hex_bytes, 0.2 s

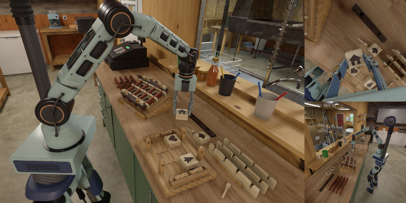R 158 494 795, 1 100 0, 99 -1 -13, 57. Base. Camera 650, 1 49 87, 100 -2 0

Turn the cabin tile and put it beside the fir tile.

5AE7D080081680BAA9A60800800800
